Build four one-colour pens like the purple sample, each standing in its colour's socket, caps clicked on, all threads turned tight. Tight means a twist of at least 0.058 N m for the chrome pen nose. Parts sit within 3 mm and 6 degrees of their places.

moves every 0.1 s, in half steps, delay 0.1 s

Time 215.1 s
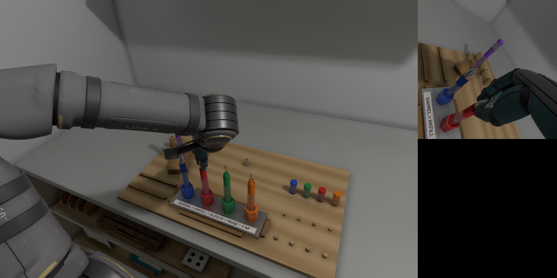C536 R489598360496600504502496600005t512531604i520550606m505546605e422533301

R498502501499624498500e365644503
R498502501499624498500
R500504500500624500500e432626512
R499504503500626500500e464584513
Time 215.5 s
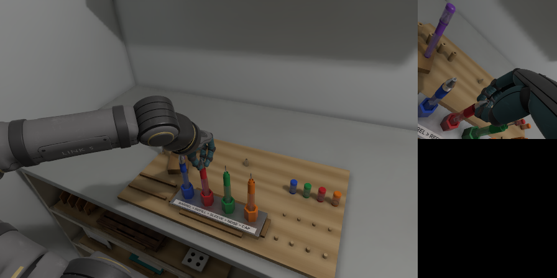C536 R489598360500600505566497575005t512531604i520550606m505546605e404552301

R499502503500626500500e494544528
R500502504497628499500e513518547
R502504504497628499500e534490563
R502504504498628501500e555466573
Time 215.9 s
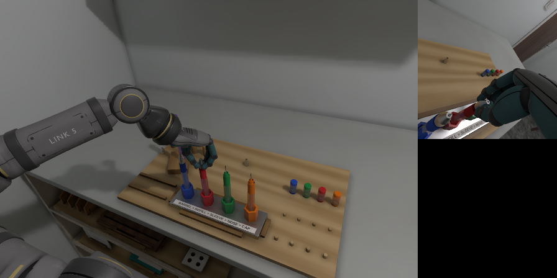C536 R488598360504600503600496493005t512531604i520550606m505546605e402563309

R504502503498626501500e571458579
R504502503498626501500e581472587
R504502503498626501500t502509497i498492497m500497499e594478585
R504502503499626503500e603476576
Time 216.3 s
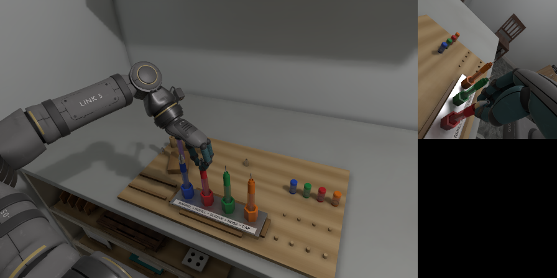C536 R488598360505600498563495422005t512531604i520550605m505546605e416557324

R504502503501626502500e609470562
R504500503501616502500e604466542
R503500501499576503500
R502500499500534504500
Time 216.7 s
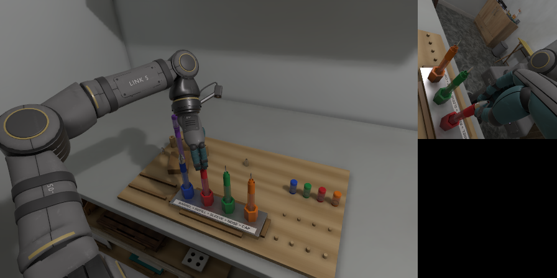C536 R489598361504600496498496400005t512530604i520549605m505546605e431553332

hold
R500500500501502502500t502508498i499493498m500498499
Rt502506498i499494498
hold
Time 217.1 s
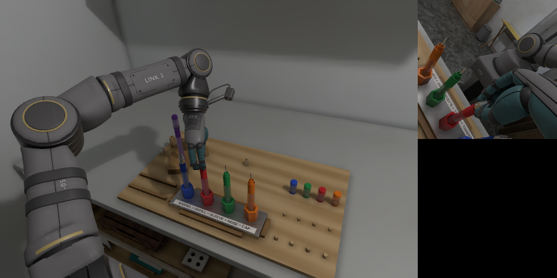C536 R488598361502600495483495402005t513530604i520549605m505546605e435552333

Rt501505499i499496499m500499500
Rt500502500i500499500
Rt500499500i500501500m500501500
Ri500501500m500502500
Rt500498500i500502500m500503500
Rt500498500i500503500m500503500
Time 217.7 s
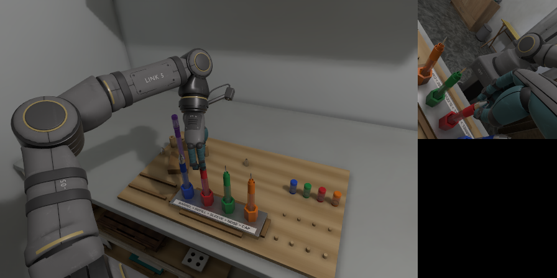C536 R488598361502600495483495402009t512528604i520551606m505548605e435552333

Rt500495500i500505500m500506500
Rt500497500i500504500
Ri500502500m500504500
Rt500499500
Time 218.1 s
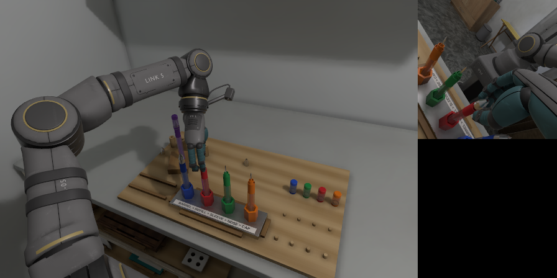C536 R488598361501600495483495402017t512525605i520555606m505553605e435552333

R502500499500490500500
R502500499503452501500e471480474
R501500497503410501500
R500498496504384503500
